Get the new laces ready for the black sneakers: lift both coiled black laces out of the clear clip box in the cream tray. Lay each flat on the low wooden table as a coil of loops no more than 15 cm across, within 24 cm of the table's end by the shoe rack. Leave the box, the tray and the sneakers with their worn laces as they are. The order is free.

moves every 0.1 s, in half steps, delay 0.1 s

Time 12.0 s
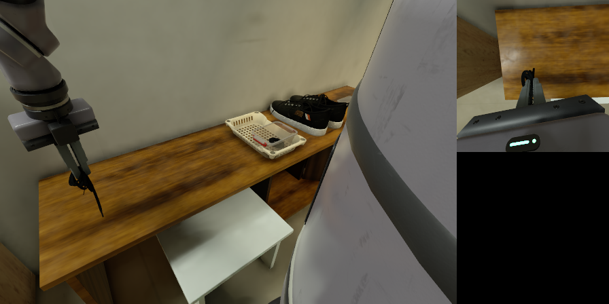C536 R424582337493599508568499573005e477453308

R474566453499490501500
R488578476500494503500
R495582491
R500578503
R508566511
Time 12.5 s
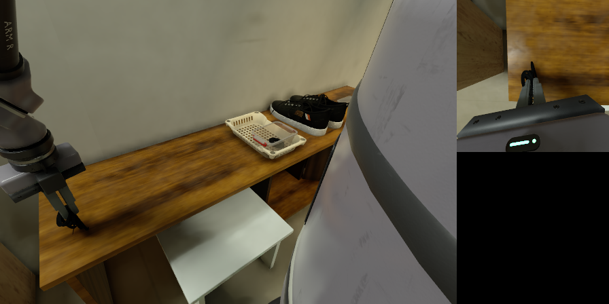C536 R419601327493600507564499577005e475473301

R515554522
R519542526
R521532527
R521524527
R518518524500500500513
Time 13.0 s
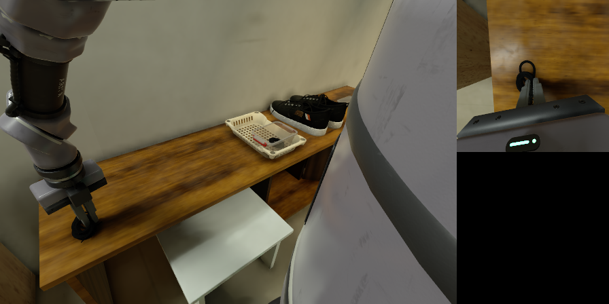C536 R423613333492599507564500577005e480490302

R510510513
R504504504
hold
hold
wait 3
R500482500
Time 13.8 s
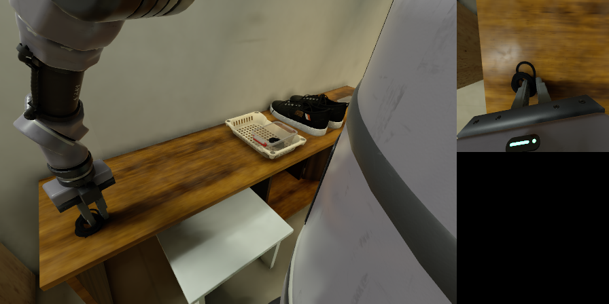C536 R425615335492599507564500577018e483492304

R500460500
R500434500
R503418503
R511412520500502500500
R522420543
